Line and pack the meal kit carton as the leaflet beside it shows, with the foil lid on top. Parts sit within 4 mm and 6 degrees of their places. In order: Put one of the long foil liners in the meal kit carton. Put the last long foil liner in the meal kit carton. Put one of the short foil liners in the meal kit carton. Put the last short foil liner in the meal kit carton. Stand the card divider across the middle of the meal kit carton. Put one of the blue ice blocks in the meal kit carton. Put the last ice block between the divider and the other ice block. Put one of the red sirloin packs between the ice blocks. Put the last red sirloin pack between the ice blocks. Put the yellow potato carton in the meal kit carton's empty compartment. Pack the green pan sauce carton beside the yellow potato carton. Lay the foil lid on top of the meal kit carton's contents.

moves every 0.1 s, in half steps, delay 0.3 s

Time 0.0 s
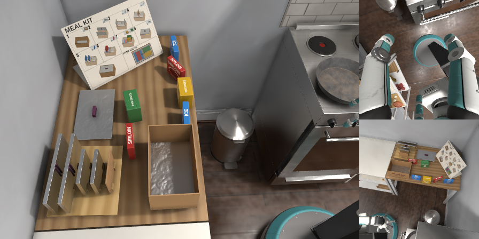C556 R678713394500600500542500409158t500410647i585472647m553573647r447573647l415472647e702623299

hold
B502498499
B505494497
B511488494
R495500503 B517482490
B522477487
B526472485
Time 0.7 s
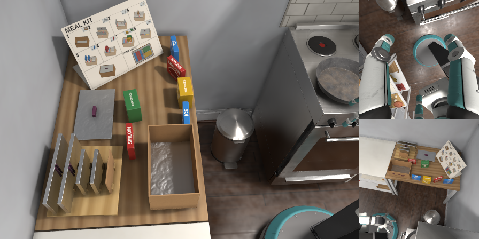C556 R676712395500600500542500409158t500410647i585472647m553573647r447573647l415472647e701623300

B530467482
B534462479
B537458477
B540455476
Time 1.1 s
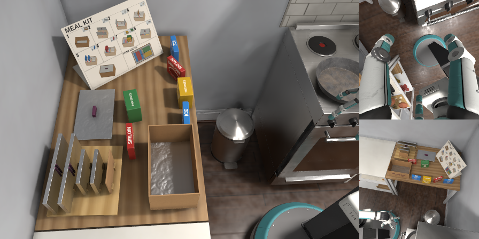C556 R665712402500600500538500407158t500410647i585472647m553573647r447573647l415472647e688622306

B543453475
B544451473
B545449472
B546448472
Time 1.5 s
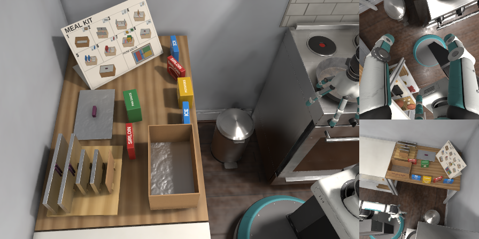C556 R648713416500600500531500405158t500410647i585472647m553573647r447573647l415472647e664622317

B546449473
B545450473
B544451473
B542453474
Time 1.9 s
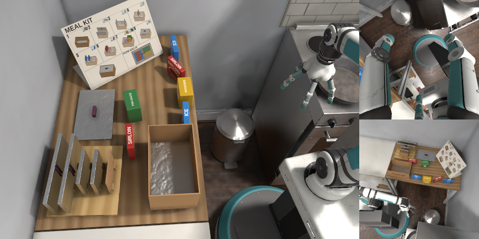C556 R628713434500600500523500403158t500410647i585472647m553573647r447573647l415472647e636623334

B540456476
B537459478
B533463480
B529468483
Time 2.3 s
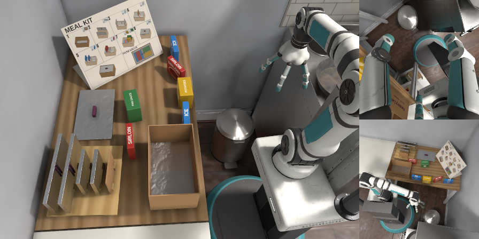C556 R611713452500600500515500401158t500410647i585472647m553573647r447573647l415472647e611623352

B525473485
B521478488
B515483491
B510489494
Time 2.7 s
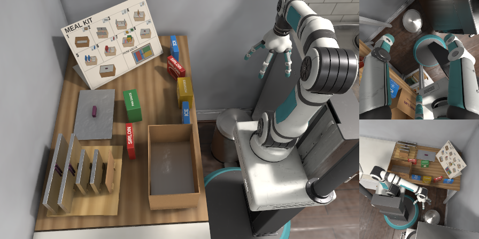C556 R599713467500600500509500400158t500410647i585472647m553573647r447573647l415472647e592622368

B505495497
hold
hold
hold
